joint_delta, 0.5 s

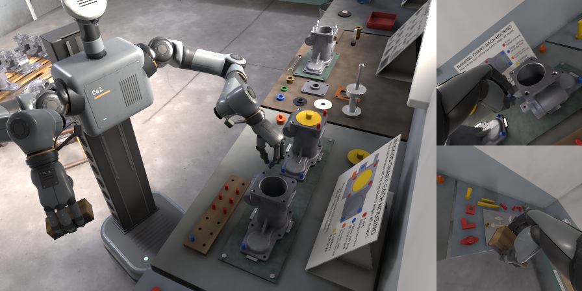R joints 30 106 -8 126 83 -79 62, 519 -360 380, 0 -1 -100, 94 -34 0, 42, tips 16 15 124, 26 73 124, 6 73 124, -15 73 121. L joints 40 59 -38 115 36 -79 69, 630 209 206, 10 -9 -99, -97 -22 -8, 3, tips 17 -36 123, 24 -57 124, 6 -56 124, -14 -42 57. Torso joints 651. Base. Camera 1148 -450 1040, -56 48 -67, 70 71 -7

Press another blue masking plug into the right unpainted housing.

R499501500500501500500485t503535491i497481494m501490497r501495499 L461464463421436597486497t501490497i500506498m500505498r500500500 B500500500
